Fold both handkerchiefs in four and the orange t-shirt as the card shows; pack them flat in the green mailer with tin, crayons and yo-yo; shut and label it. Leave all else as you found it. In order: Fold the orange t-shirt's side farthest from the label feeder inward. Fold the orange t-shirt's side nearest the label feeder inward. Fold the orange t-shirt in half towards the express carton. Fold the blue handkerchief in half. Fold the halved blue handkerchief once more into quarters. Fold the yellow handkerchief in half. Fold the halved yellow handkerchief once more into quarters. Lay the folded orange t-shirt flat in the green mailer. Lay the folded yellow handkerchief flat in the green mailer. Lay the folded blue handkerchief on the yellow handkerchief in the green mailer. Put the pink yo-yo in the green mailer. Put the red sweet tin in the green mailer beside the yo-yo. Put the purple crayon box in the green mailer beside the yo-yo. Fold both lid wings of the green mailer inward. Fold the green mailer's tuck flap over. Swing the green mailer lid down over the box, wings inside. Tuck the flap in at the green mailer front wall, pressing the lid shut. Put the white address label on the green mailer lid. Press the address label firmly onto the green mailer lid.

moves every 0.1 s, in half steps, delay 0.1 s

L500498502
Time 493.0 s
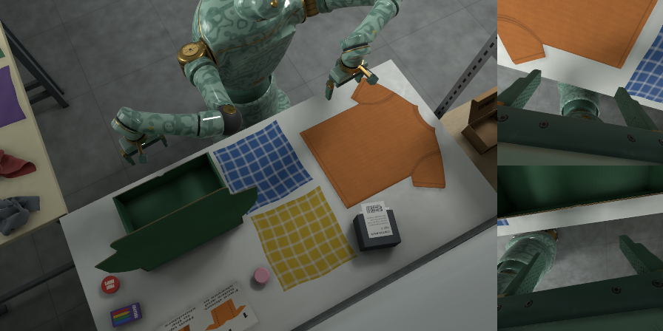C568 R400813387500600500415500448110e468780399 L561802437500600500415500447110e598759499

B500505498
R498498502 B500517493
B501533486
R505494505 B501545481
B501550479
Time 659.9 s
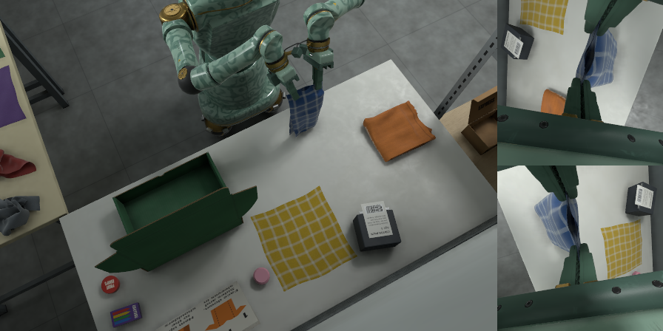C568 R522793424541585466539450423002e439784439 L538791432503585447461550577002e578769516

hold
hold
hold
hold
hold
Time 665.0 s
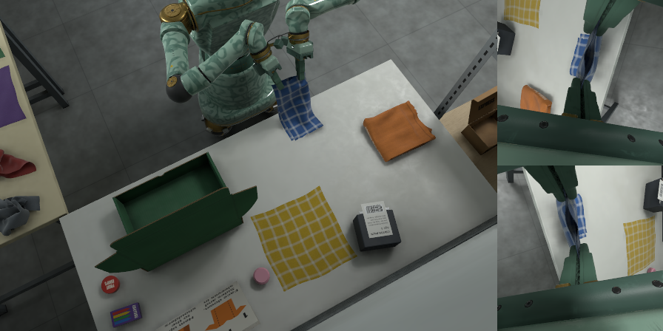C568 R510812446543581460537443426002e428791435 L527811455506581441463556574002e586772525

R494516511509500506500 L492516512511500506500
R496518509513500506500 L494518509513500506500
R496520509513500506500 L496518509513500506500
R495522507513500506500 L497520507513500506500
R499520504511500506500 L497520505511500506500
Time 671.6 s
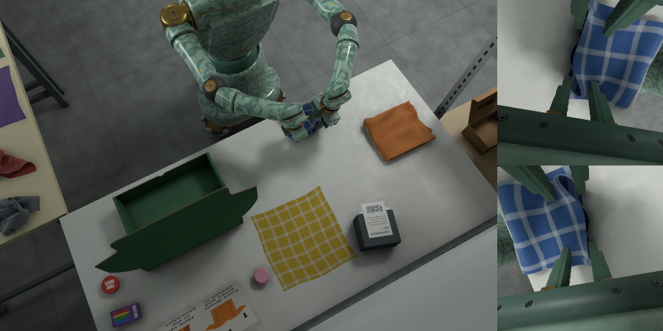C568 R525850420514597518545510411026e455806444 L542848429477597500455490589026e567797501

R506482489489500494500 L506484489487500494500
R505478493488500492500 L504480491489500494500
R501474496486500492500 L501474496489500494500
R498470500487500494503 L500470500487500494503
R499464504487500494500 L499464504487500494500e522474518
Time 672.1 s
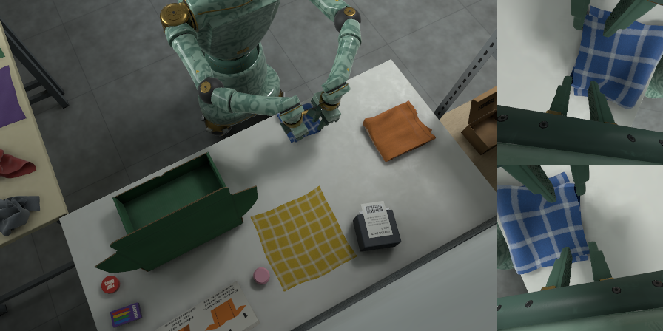C568 R527844418520598507545497411026e451806442 L543843426483598488455503589027e571795503

R499458506486500492500 L497458507486500492500
R496452509486500492500 L496452509486500492500
R494452511487500494500 L494452511487500494500
R495470507 L496470509
R498490502498500498500 L499488504
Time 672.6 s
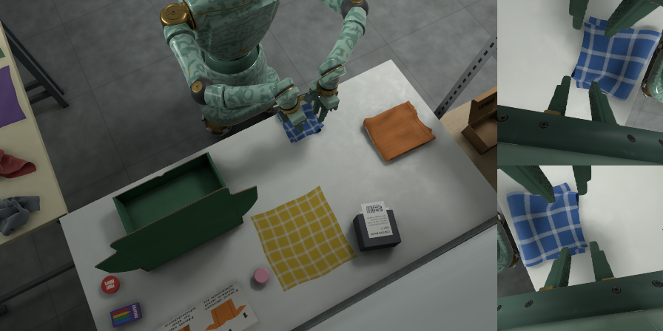C568 R526833420526596494544483412029e446802439 L543832428489596476456517588029e576788508

R500500500 L500498500500500500500
hold
hold
hold
R493512516504500501500 L491514516504500501500
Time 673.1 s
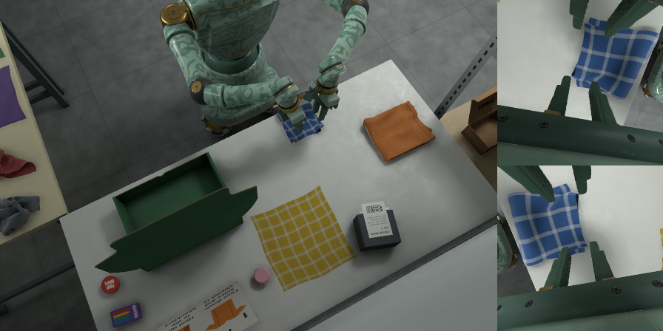C568 R526833420526596494544482412029e445802439 L543831428489596475456517588029e577787509

R485526529509500504500 L485526529509500504500
R481530532509500504500 L483530532509500504500
R485528527509500504500 L485530529509500504500
R488528525511500506500 L488528525509500504500
R491528518509500504500 L491528518509500504500
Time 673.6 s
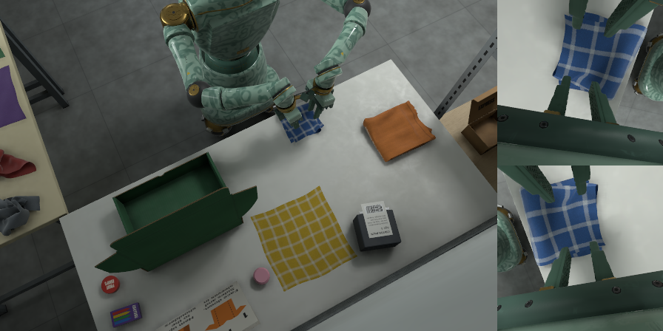C568 R522840426523597501544491411029e442805438 L539838435486597482455509589029e579790510

R494528513507500503500 L494528513509500504500
R494526509507500503500 L494526509507500503500
R495524507 L495526507504500501500
R497524505504500501500 L497524507504500501500
R499526504505500503500 L499524504505500503500
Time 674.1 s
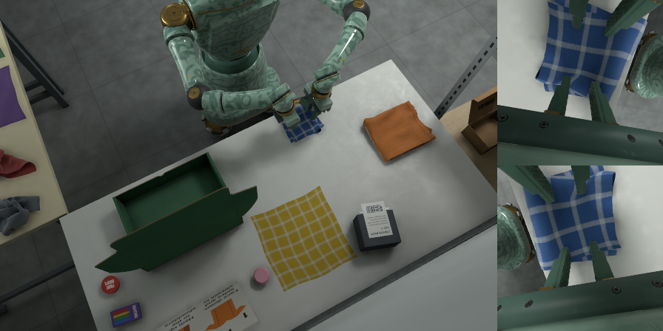C568 R521847429520598507545497411029e441809438 L538846437483598489455502589029e579794510

R499522504 L499522504
R498512502 L498512502
R498502502502500500500 L498502502
hold
hold
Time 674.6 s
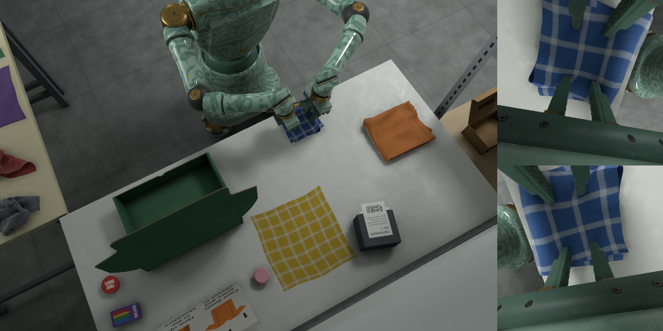C568 R521851430519598510545500411029e441812439 L537850438482598490455500589029e579796509

hold
R498502500 L500500500
L500502500
R500502500
hold
hold
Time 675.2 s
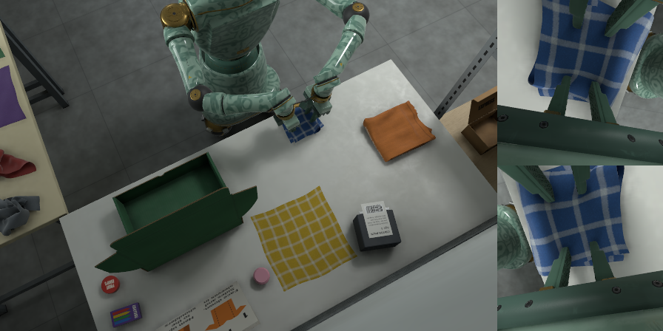C568 R520852430519598510545500411029e441812439 L537851438482598490455500589029e579797509

hold
L500500502
R500502502 L500502502
hold
R498500500
hold
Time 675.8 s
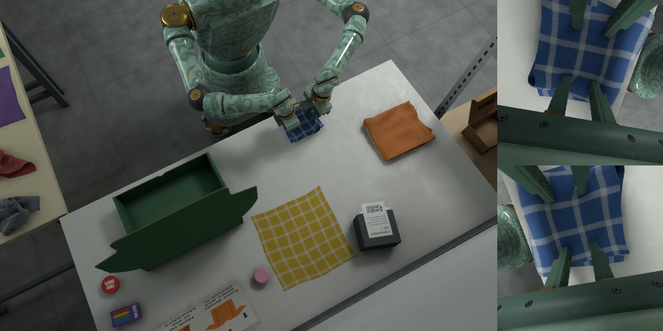C568 R521852430519598510545500411029e442812439 L538851438482598490455500589029e579797509

L498500500
hold
hold
hold
R500502502 L500502502
hold
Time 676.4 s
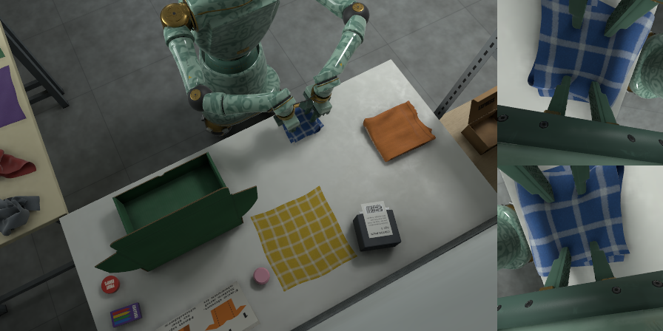C568 R520852430519598510545500411029e441812439 L537851438482598490455500589029e579797509

R500502500 L500502500
hold
hold
hold
L498502500
L498504500
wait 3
R502504510 L502504510
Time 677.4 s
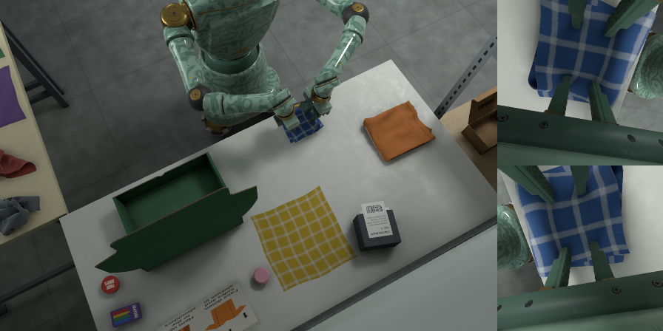C568 R521852430519598510545500411029e442812439 L537852438482598490455500589029e579797509

R503504518 L504504520
R506502521 L504504524
R506504521 L506504521
R506504521 L504504522
R506504521 L504504524
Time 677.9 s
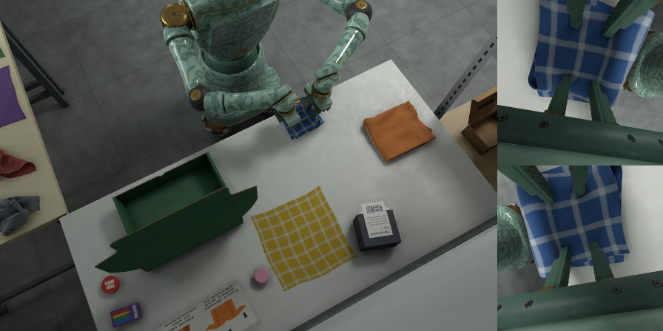C568 R521852434519598510545500410029e442812439 L538851442482598490455501589029e582797512

R506504521 L504504524
R506504521 L506504523
R506504521 L506504523
R506504521 L506504523
R506504521 L504504524
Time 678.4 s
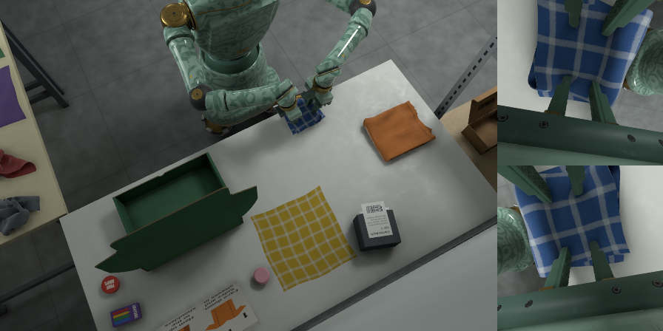C568 R523852439519598510545500410029e443812439 L540851448482598490455501589029e586797517

R506504521 L504504522
R505504515 L503504514
hold
hold
hold
R500496502 L502496502
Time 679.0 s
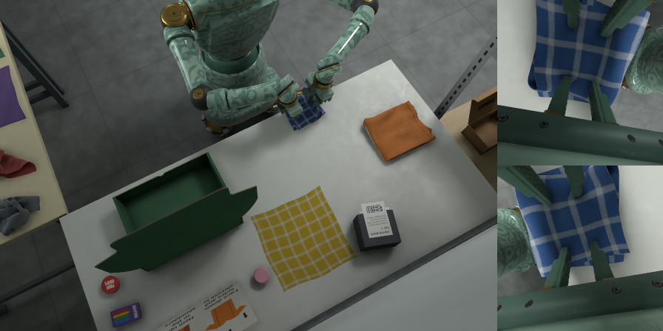C568 R524852442519598510545500410029e443812440 L540851451482598490455501589029e588797520

R500486502 L500488502
R500478502 L500478502
R498472502 L500470500
R500468500 L500468498
R502466498e508484501 L500466498
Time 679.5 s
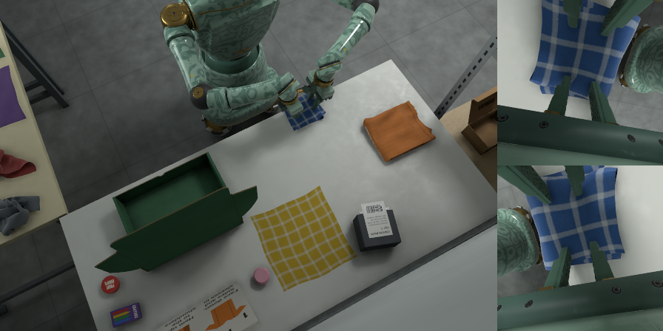C568 R524848442519598510545500411029e444810439 L541847451482598490455501589029e588795520

R503460493 L503458493e493470497
R504454491 L504454491
R506448489 L506450489
R506450489 L506450489
R503468493 L503468493
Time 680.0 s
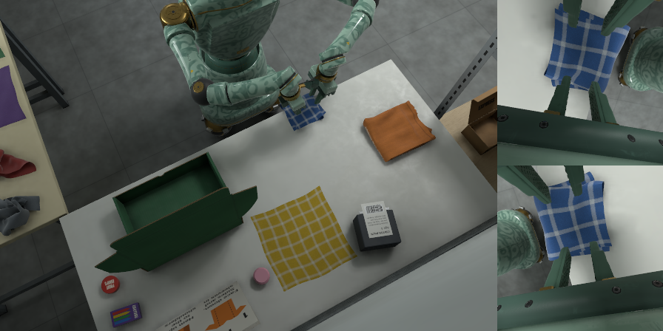C568 R525837440519598510545500411029e446802440 L542836449482598490455500589029e586787519

L500488498
hold
R500500500
R496498501498502500503 L500498500500498500507
R477492498500512502500 L503498493502488500500
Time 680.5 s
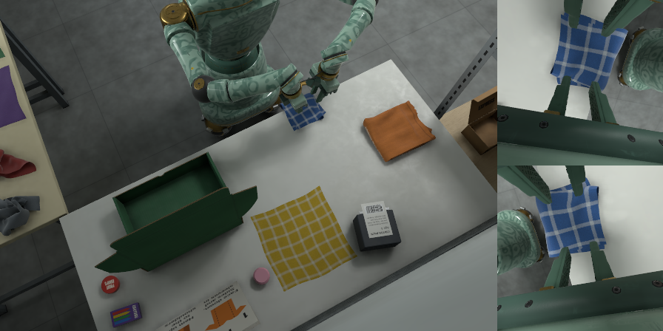C568 R526833439519598510545500411029e447799440 L542832448482598490455500589029e586785518

R458484495501526506503 L507496484504474497513
R448480495501532508500 L507496480504468497500
R449480497503532508500 L507496482504468497506
R451482497503530506500 L507498484504468497500
R451484497503530506504 L507498482504468497506
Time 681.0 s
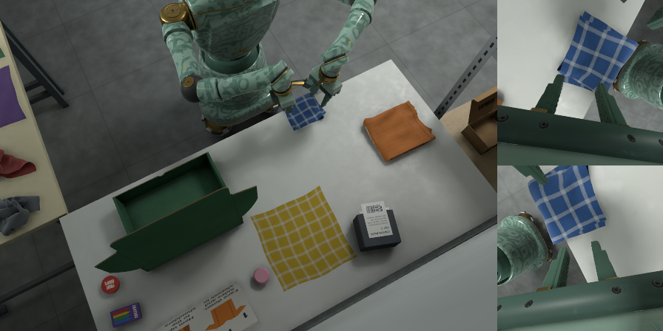C568 R515829438515599507524503403034e438794437 L544832444485598490436498577048e583783516

R451484499503532508500 L507498482503468495500
R453482498501532508500 L505498483503468495506
R453482500501530508500 L505498483504468497500
R453484500503530508504 L503498483504468497506
R453486500503534506500 L501498486502468498500
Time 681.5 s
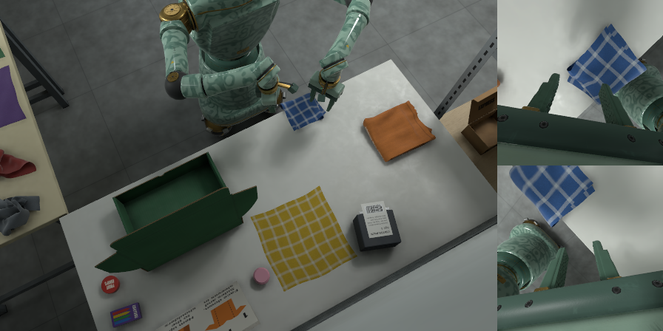C568 R502825437511599505494505400038e426786436 L546831439491599490416498554060e578780512

R455486500501536504500 L499498484500466498506
R456484502501534504500 L499500482500464500500
R456486502501534504503 L497502482500464500506
R456488502501536504500 L492502481500466498500
R456486504501536504500 L490502479500466498505
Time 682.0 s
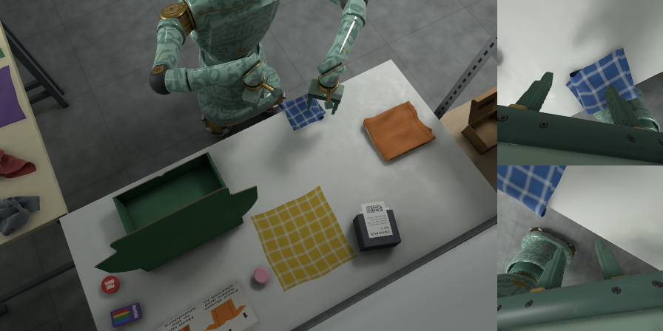C568 R490821437508600503462506408045e415779437 L546832434496599490403498523078e573777509

R458486504501534504500e467484508 L488504480500464500500e470490481
R458486504499534504500 L488506480500464500506
R458488504499536504500 L486506478500466498500
R458488506501536504504 L484506477500466498506
R460488505501536504500 L482506477500464500500
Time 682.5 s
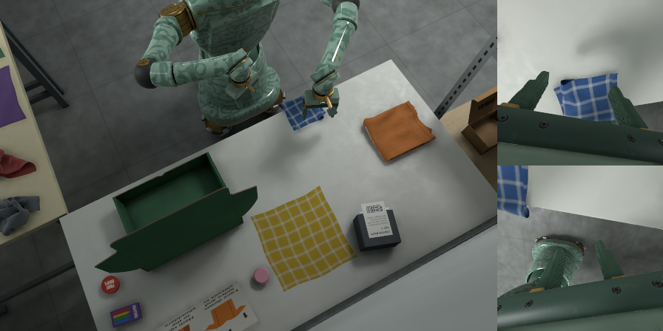C568 R478818438504600500433503426045e405774440 L542834428500599490401499490089e565776503

R460488505501536504500 L480508477500464500505
R461488507501534504500 L480508477500466498500
R463490507501532504500 L480508479500468498500
R476494504500520502500 L485504486500480498500
hold
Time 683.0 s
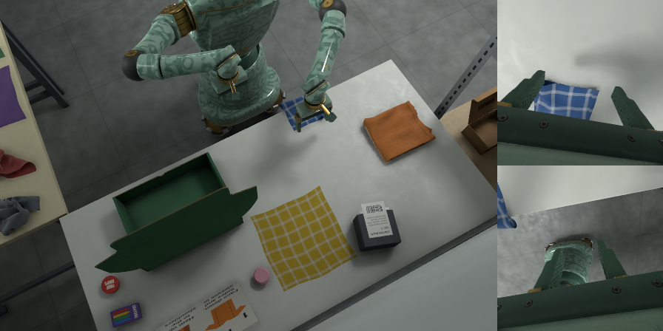C568 R468815439501600500412501453049e396769444 L537836422504600491409500458100e554778497

L500500502498500500500
hold
hold
hold
L500498500
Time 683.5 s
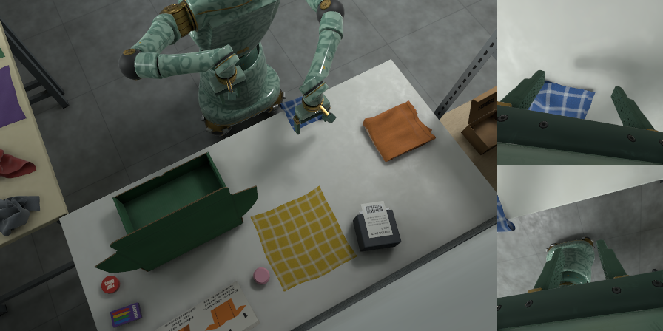C568 R467815439500600500411500455049e395768444 L536836421505599490411500455100e553778497

B502498500
B504496500
B505495500
B506494500
B508493500
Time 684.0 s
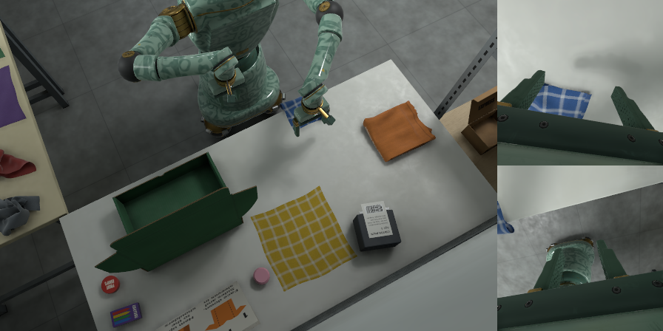C568 R466815437500600500411500455049e395768443 L536836419505599491410500455100e552778495

B509491500
B510490500
B512489500
B513488499
B514487500
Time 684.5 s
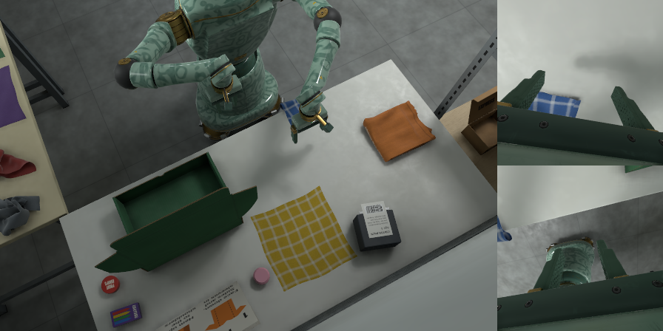C568 R464815430500600500411500455049e393768436 L533836411505599490410500455100e550778488

B514486500
B515486500
B516485500
B517484500
B518483499
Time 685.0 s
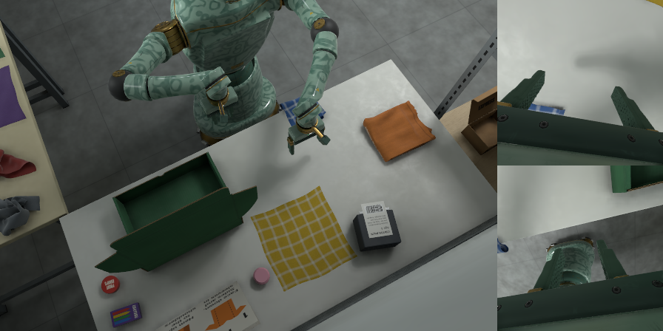C568 R460815418500600500411500455049e389768425 L530836400505599490410500455100e547778477

B518483499
B518483500
B518482500
B519482500
B519482500
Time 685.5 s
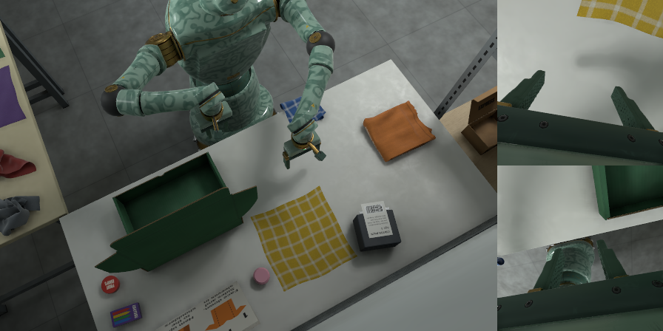C568 R456815405500600500411500455049e385768412 L526836387505599490410500456100e543778464

B518483499
B518483499
B518483500
B517483500
B517484500
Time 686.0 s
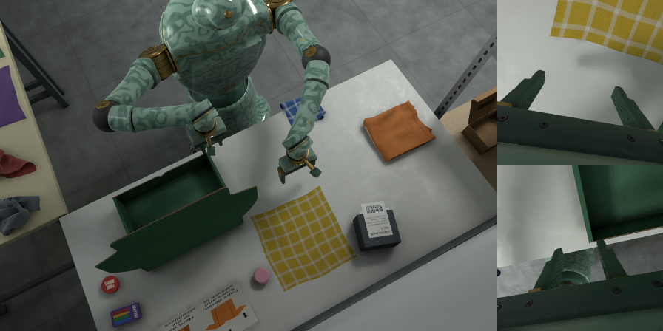C568 R452815392500600500411500455049e381768399 L521836373505599490410500456100e538778450

B516485500
B515485500
B515486500
B514487500
B512488499
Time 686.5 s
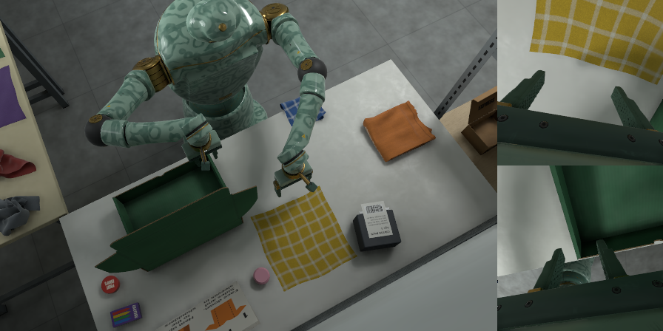C568 R448815380500600500411500455049e377768387 L518836362505599490410500456100e535778439

B511489499
B511490500
B509492500
B508493500
B506494500
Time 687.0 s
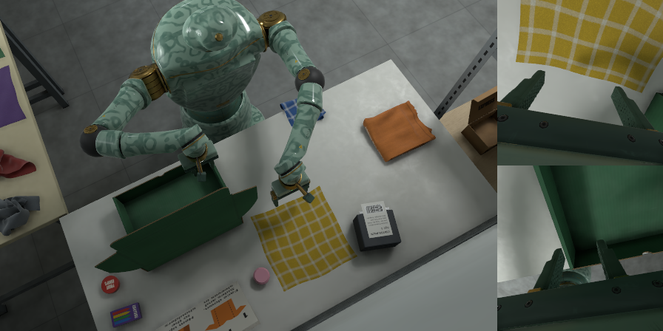C568 R446815373500600500411500455049e374768379 L515837354505599491410500456100e532778430

B505495500
B503497500
B502498500
hold
hold
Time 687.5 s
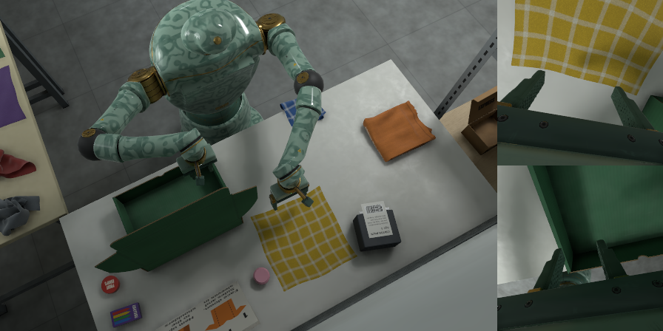C568 R445815370500600500411500455049e373768376 L514836352505599490410500456100e531778427

hold
L502518500500502500500
L502536500500504500500
L502540500500506500500
L502534500500506500500
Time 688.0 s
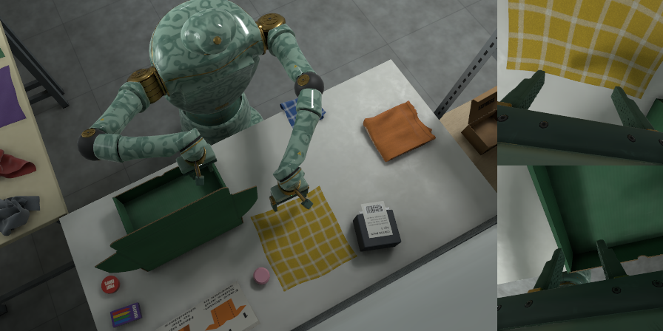C568 R445815370500600500411500455049e373768376 L515842351504599491409500458100e532780427

L500528502
L498524502
L500522502
L500520500
L500516500
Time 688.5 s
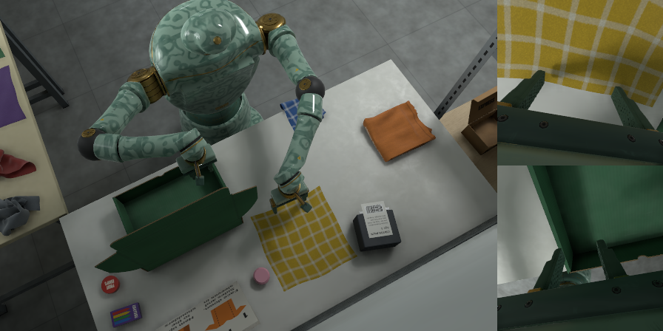C568 R445815370500600500411500455049e373768376 L515849351504599490409500460100e533785426

L498510502
hold
L500500500
hold
hold
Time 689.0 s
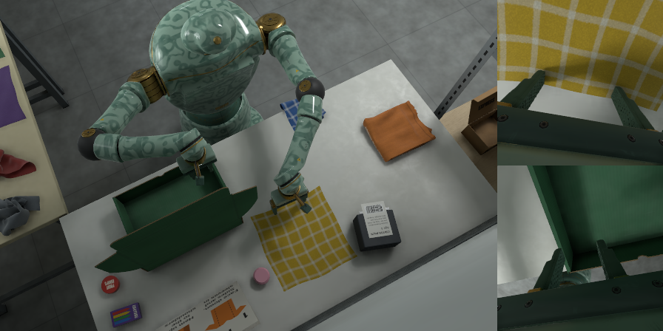C568 R445815370500600500411500455049e373768376 L515851351504599490409500460100e533786426

L500500502
hold
L500500502
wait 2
L498502500
hold
L500502502
L500500502
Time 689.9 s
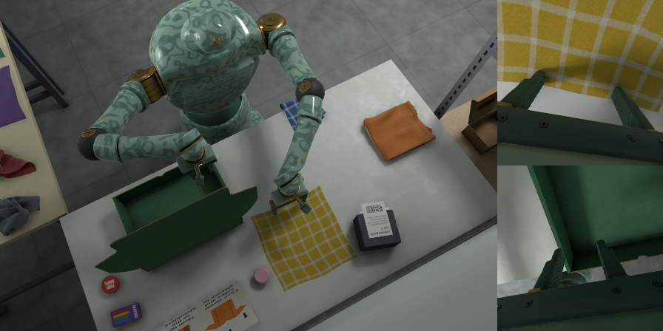C568 R445815370500600500411500455049e373768376 L515852351504599490409500460100e533787426

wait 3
L500502502
hold
hold
L499502506
L496502511
L495502515
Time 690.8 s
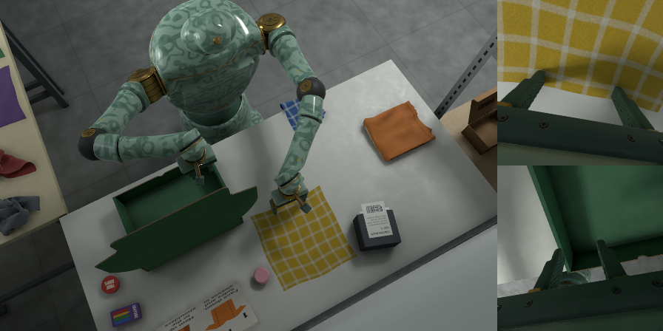C568 R445815370500600500411500455049e373768376 L515852352504599490409500459100e534786426

L493502518
L492502522
L491502526502498500500
L487502531504498499500e508480509
L484504533504498499500
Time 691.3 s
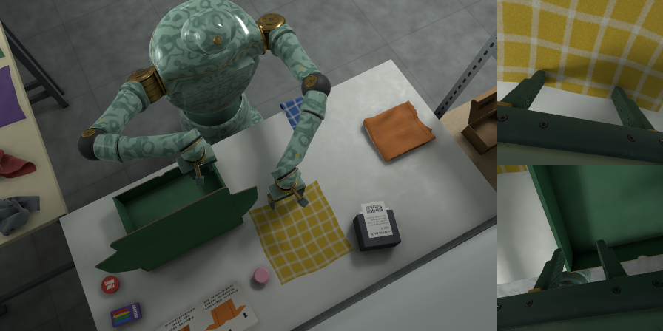C568 R445815370500600500411500455049e373768376 L512852357504599491409500459100e538784428

L483504538
L484504544502498502500
L482504546504498501500
L480504548
L478504549
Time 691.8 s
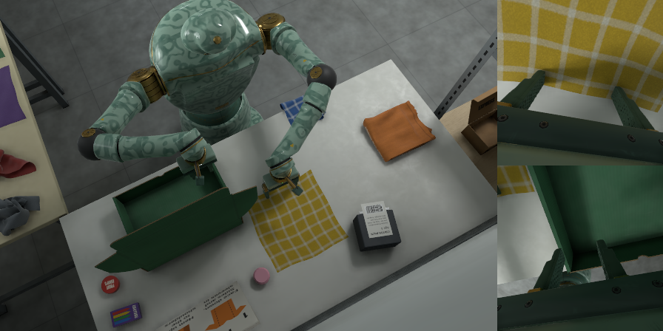C568 R445815370500600500411500455049e373768376 L508852368503600492410500457100e542778432

L479504551504498501500
L478504549
L478502549502498500500
L478502549502498500500
L478504549504498501500
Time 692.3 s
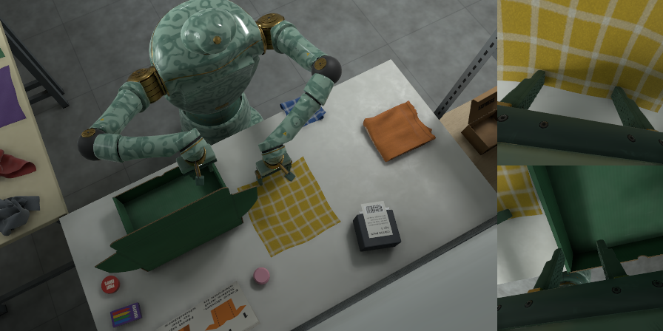C568 R445815370500600500411500455049e373768376 L502852381503600494410500456100e545773436

L478504547
L478502547
L477502551504498501500e499480506
L475504553e496478509
L473502554
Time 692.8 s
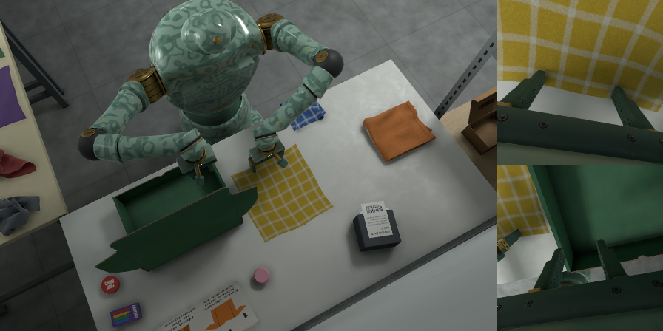C568 R445815370500600500411500455049e373768376 L496852393502600496411500454100e546768439

L472502556
L474502556502500502500
L475502553504500501500
L475502551
L476502547
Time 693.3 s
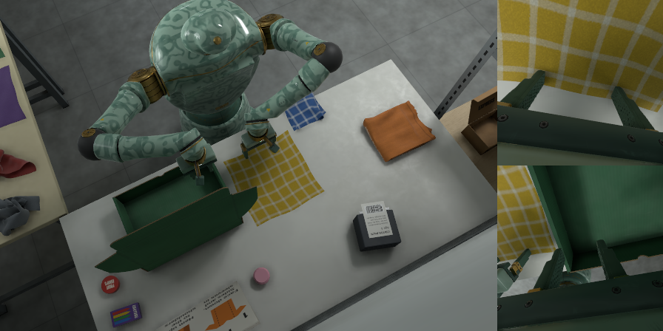C568 R445815370500600500411500455049e373768376 L489852407501600497411500454100e544763441

L479502542502500502500
L481502538504498501500
L484502533
L487502529
L490502522
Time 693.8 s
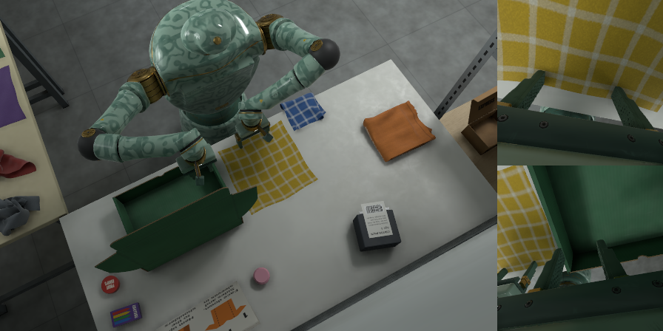C568 R445815370500600500411500455049e373768376 L484852417500600499412500453100e542760442

L491502516
L492502512
L496502511
hold
hold
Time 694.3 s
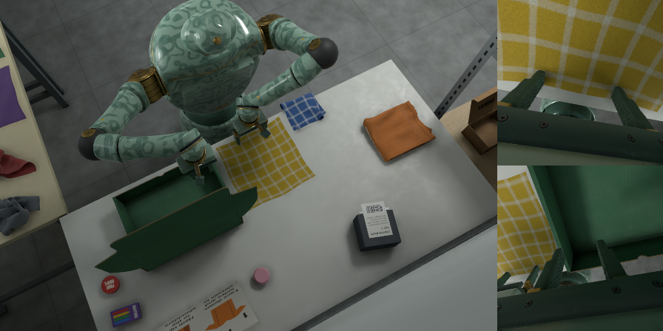C568 R445815370500600500411500455049e373768376 L483853421500600499412500453100e541758442

hold
R535500490 L500492502
R569500477 L500482500
R583502477500498500500 L502480498
R580502481 L500484498500500500491
R576504484 L500488498
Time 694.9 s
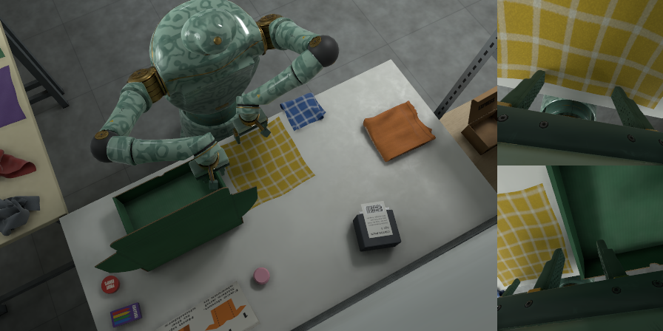C568 R457815366500600501411500455049e385767373 L483850420500600500412500453100e541757443

R577506488 L502492498500500502489
R574508495498498500500 L501494496
R571508501 L501496494500500500490
R569508508 L501496492
R566510514 L502496491500500500490
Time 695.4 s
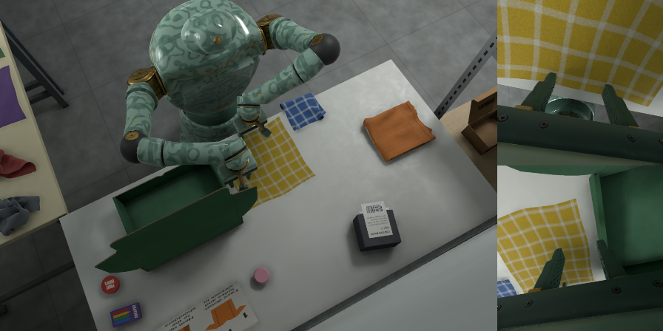C568 R477817364499600500411499454049e406768373 L483848419500600500412500453070e542756444

R567518522 L503498493
R571526530 L501498494500500500490
R573538533 L499498496
R571548532 L500498498
R558552526500498498500
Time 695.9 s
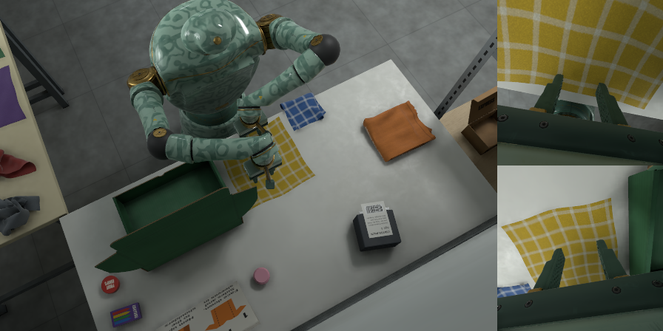C568 R496824370499600500411499454049e425771377 L483847417500600500412500453050e542757444

R540554519 L500500500
R520554511 L498504500
R507554503 L498506500
R502554502 L498506500
R500552502 L500504502
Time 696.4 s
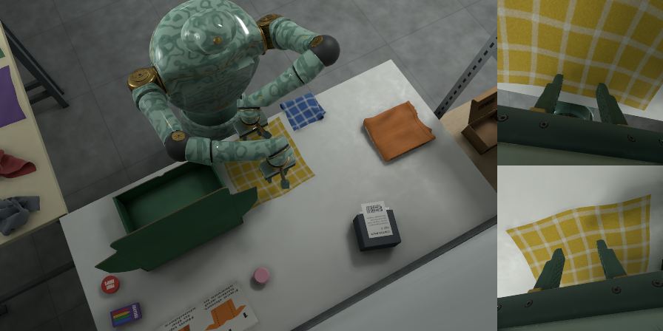C568 R505839374499600500412500453049e434781378 L483848417500600500411500453050e542757443

R500532502 L500502502
hold
hold
hold
hold
R500508498 L498504500
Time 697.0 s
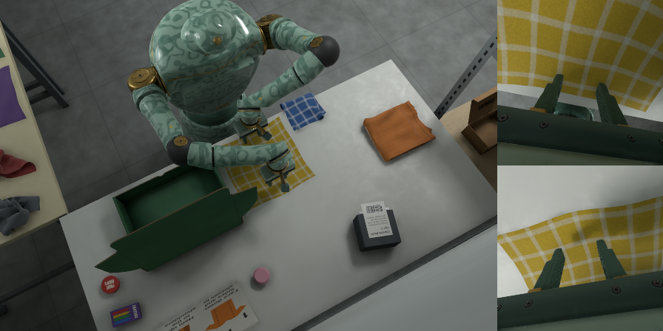C568 R506846374500600500412500453049e434785377 L484849417500600500412500453050e542758443

R499518496 L498508498
R499520494 L498510498
R499516496 L498510500
R500512500 L500508500
R500512500 L500506500
